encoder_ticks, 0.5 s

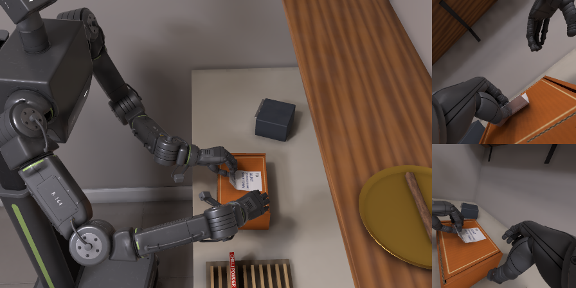R joints 40 34 -31 77 88 -61 -23, 594 -153 161, -8 48 -87, 76 60 26, 62, tips 12 2 104, 18 77 106, 3 76 105, -10 77 102, -23 78 91. L joints 17 4 -51 98 -49 -69 69, 540 -5 115, 59 5 -81, -79 -16 -59, 0, tips 13 -33 104, 17 -42 105, 4 -44 104, -11 -41 102, -23 -41 92. Torso joints 801. Base. Camera 622 -990 1230, -9 70 -71, 99 12 -1
2502,2435,1693,2928,3047,1357,1784,62,12,2,104,18,77,106,3,76,105,-10,77,102,-23,78,91,2238,2096,1472,3166,1496,1268,2828,0,13,-33,104,17,-42,105,4,-44,104,-11,-41,102,-23,-41,92,801,0,0,2048

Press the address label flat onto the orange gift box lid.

2506,2434,1686,2932,3038,1354,1787,63,12,2,104,18,77,106,3,77,105,-10,78,102,-23,78,90,2236,2096,1471,3162,1493,1272,2834,0,14,-39,102,17,-38,103,4,-43,104,-11,-42,102,-23,-42,92,801,0,0,2048
